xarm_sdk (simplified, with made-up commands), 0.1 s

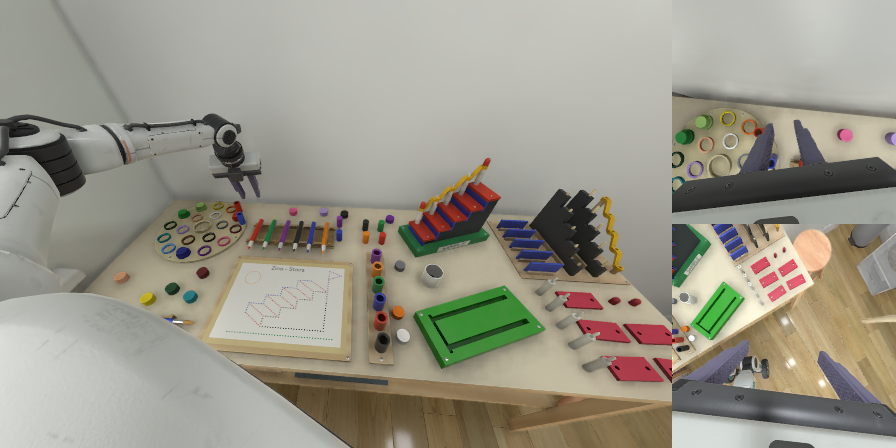R 329 -419 1107, 17 -4 -98, -26 -97 0, 128. L 551 592 832, 28 22 -94, 62 -78 0, 37. Base. Head 29 43. Camera 143 40 1275, 64 35 -68, 48 -88 0
right.set_servo_cartesian([328.7, -418.8, 1107.1, -180.0, -10.0, -15.1])
right.set_gripper_position(850)
left.set_servo_cartesian([551.2, 592.4, 832.1, 179.9, -20.6, 38.6])
left.set_gripper_position(248)
base.move(0.0, 0.0, 0.0)
head.move(28.6, 43.2)

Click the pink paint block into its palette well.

right.set_servo_cartesian([328.6, -418.8, 1107.0, -179.9, -10.0, -15.1])
left.set_servo_cartesian([573.6, 545.5, 832.2, 180.1, -19.1, 37.5])
head.move(28.5, 43.2)
